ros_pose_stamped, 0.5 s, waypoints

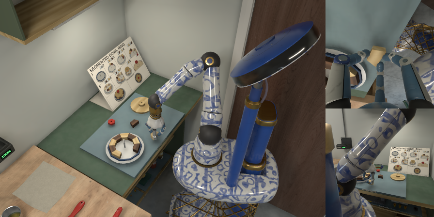R 337 -110 63, 1 0 -100, -84 54 -1, 27, tips 0 -34 146, 13 8 146, -13 9 145. Base. Camera 161 1000 1380, 9 -70 -70, -99 -12 -1
pose: {position: {x: 0.3373, y: -0.1102, z: 0.0633}, orientation: {x: -0.481, y: 0.877, z: -0.002, w: 0.002}}
gripper: {position: 0.0269}
thumb: {thumb_x: 0.0000, thumb_y: -0.0340, thumb_z: 0.1461}
index: {index_x: 0.0127, index_y: 0.0083, index_z: 0.1456}
middle: {middle_x: -0.0126, middle_y: 0.0085, middle_z: 0.1454}
base: {forward: 0.0000, left: 0.0000, turn_left: 0.000}

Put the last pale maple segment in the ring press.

pose: {position: {x: 0.4296, y: 0.0077, z: 0.0964}, orientation: {x: -0.412, y: 0.911, z: 0.006, w: 0.010}}
gripper: {position: 0.0119}
thumb: {thumb_x: 0.0000, thumb_y: -0.0288, thumb_z: 0.1446}
index: {index_x: 0.0129, index_y: 0.0058, index_z: 0.1452}
middle: {middle_x: -0.0115, middle_y: 0.0061, middle_z: 0.1447}
base: {forward: 0.0001, left: -0.0001, turn_left: 0.000}
